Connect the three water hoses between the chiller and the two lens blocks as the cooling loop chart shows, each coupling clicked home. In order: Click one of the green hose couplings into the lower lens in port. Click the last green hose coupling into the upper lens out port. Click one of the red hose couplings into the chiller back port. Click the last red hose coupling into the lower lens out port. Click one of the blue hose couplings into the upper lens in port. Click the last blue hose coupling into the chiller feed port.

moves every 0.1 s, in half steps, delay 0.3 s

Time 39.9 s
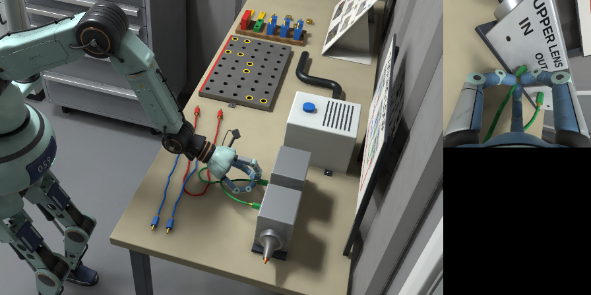C544 R539752476588541474495454411007t500490632i512507633m491505633e441650500

R513494495
R517498494
R521498492
R524500492t500505498i493497497m507496496
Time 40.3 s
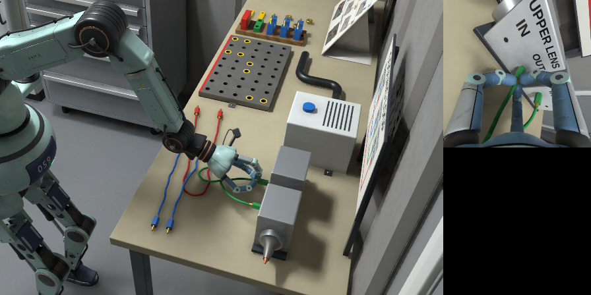C544 R539750476588541474495455411006t500490632i511506632m491505633e441650500

R527500492
R528500491t500507497i493496496m509496495
R525500491
R524498489t500508496i491495495m511495494
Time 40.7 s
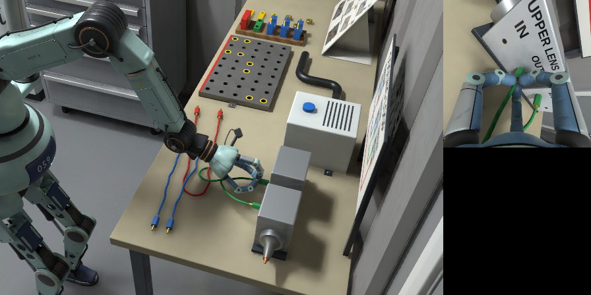C544 R540750476587541474495455411006t500489632i510506631m490505632e441650500

R522498491
R511498494t500509496i490495495m512495494
R500498497t500510496i490494494m513494493
R496500499t500510495i489494493m514494492
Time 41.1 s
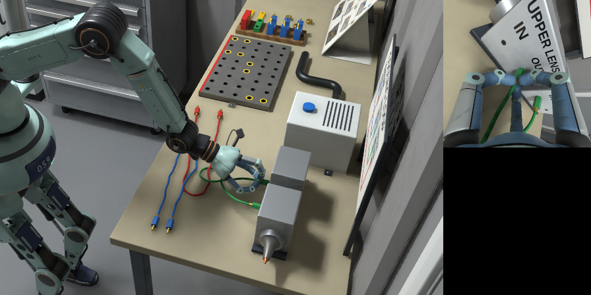C544 R541751475587541474495455411007t500489631i510505631m489504631e442651500

R494500500
R494500500t500511493i488493491m515493490
Rt500509494i493497495m512494491
Rt500506496i497499499m509496495
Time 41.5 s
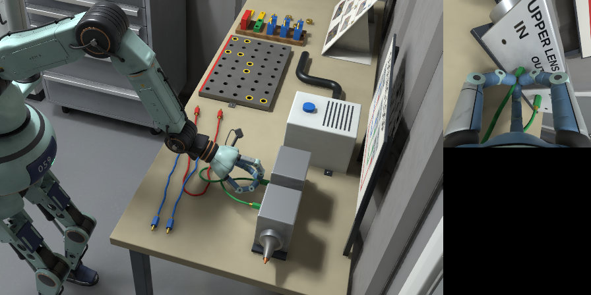C544 R540751476588541474495454411003t500490633i507504630m490505633e441650500

Rt500505497i499499500m507497496
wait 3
R501498499t500501498i502501501m503499497
Rt500493499i508505502m496503499
R499498499t500488500i513508502m491506499
R497498500t500487501m491506499
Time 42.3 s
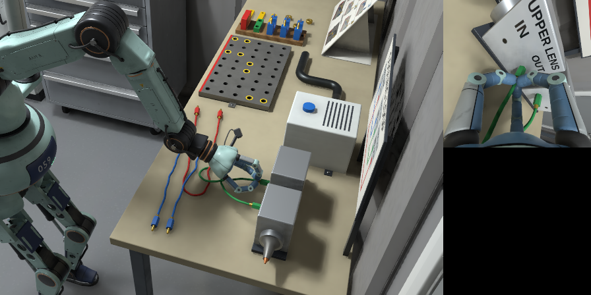C544 R540751476588541474495454411003t500490634i506503630m490505634e441650500

R496498502t500493500i507504501
Rt500498499
hold
hold
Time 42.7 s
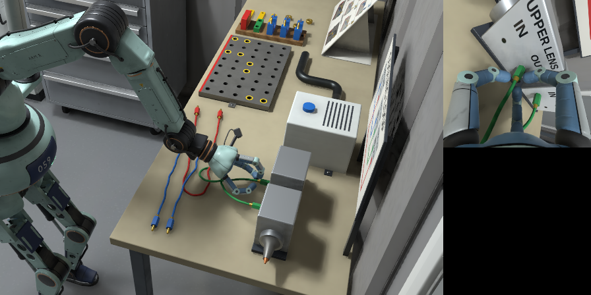C544 R540750475588541474495454411026t500478634i518510632m482510632e441650500

hold
R492490503
R480478509
R468466525500494500500
R459460544500484500500
R458464565501468501500
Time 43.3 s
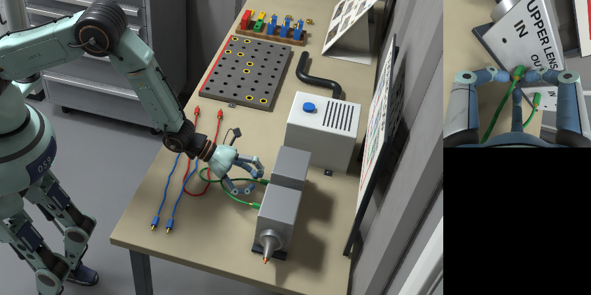C544 R538749476588541474495454411029t500477633i519511633m480511633e439647500

R463476580504454501500
R470488584506446500500
R475494584507440501500
R479500580506440503500
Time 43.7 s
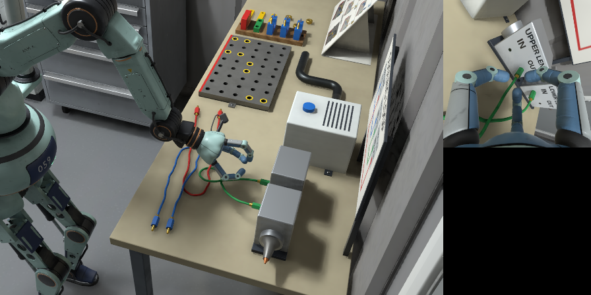C544 R530741488590541489510455411029t500477633i519511633m480511633e433637501

R481500575504440504500
R482500571503438506500
R482498568500438506500
R483500567494440506500
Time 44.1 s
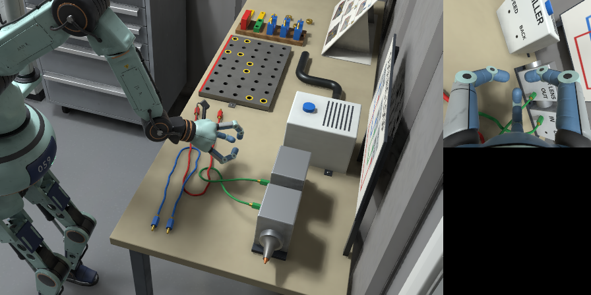C544 R524740507586542529546459422029t500477633i519511633m480512633e432636498

R485500565492440506500
R486498567486440506500
R488500565480442506500
R486504567478444506500
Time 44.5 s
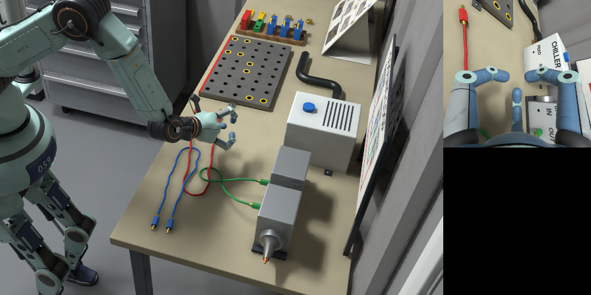C544 R520740521568545558574460445029t500477633i519511633m480512633e433638497

R488510568478446506500
R489522570475450506500
R489534564475456506500
R491536550482470505500
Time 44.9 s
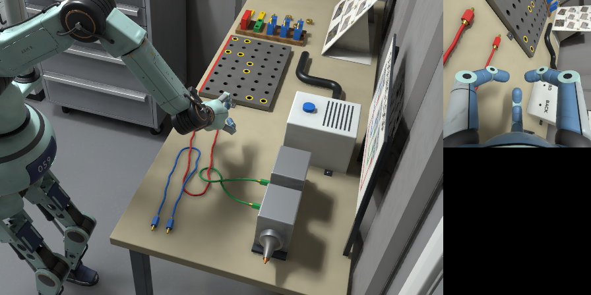C544 R516740538533558574591459492029t500477633i519511633m480512633e437642502

R495536534490484502500
R496528521496492502500
R499518510
R499510504
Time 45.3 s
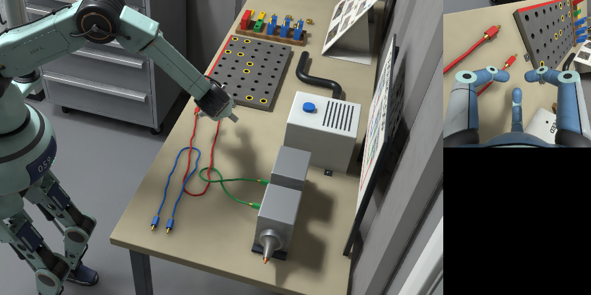C544 R513747549511570571591464522029t500477633i519511633m480512633e440646509

R500506503
hold
R500500500
hold
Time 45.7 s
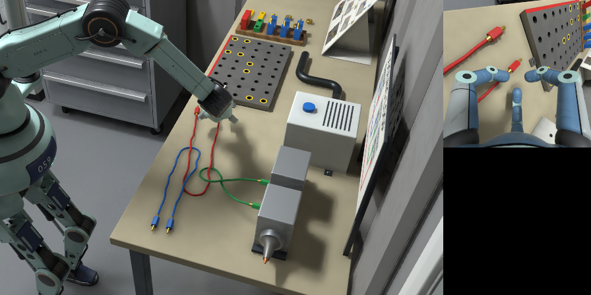C544 R513751552508571570590465526029t500477633i519511633m480512633e442650511

hold
R502506510
R502512521
R504522531500498500500
R504530534
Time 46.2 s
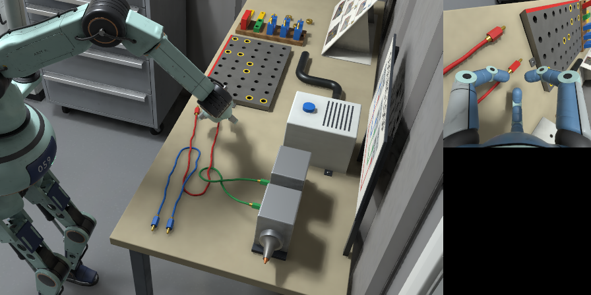C544 R513752553508571570590465526029t500477633i519511633m480512633e442650511

R502532530500498500500
R502528521
R502522513
R502516507t500506500i496498500m504498500
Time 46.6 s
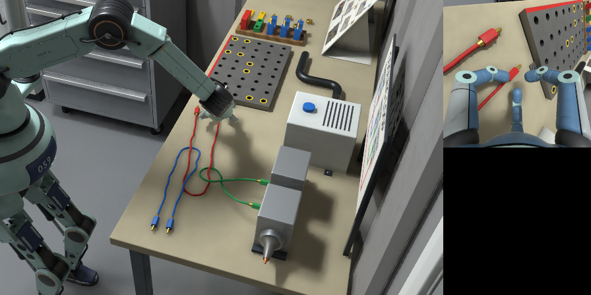C544 R513758559507571570590465527029t500477633i519511633m480512633e445654514

R502510504
Rt500506500i496498500m504498500
R500502500t500504500i496497500m504497500
Rt500503500i496497500m504497500
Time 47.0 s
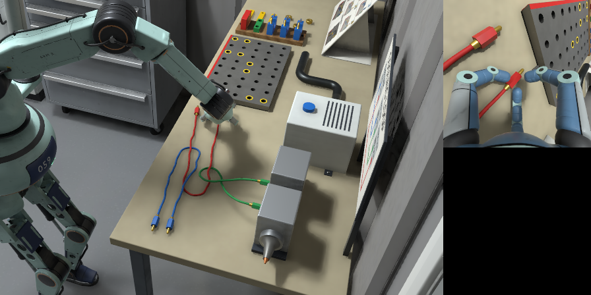C544 R514762561507571570590465527023t500482633i517510633m482510633e446657516

R500502500t500504500i496497500m502499500
R500502500t500499500i495498500m499500500
Rt500498499i495498500
R500502500t500498499i495498500
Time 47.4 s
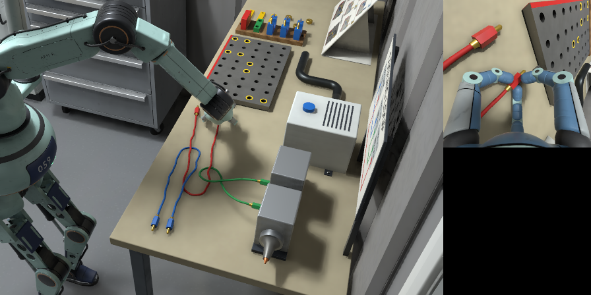C544 R514762561507571570590465527015t500485634i513507633m485509633e446658516

Ri495497500
Ri495497500
Rt500502499i498498498m502498499
Rt500504498i496497496m505497497
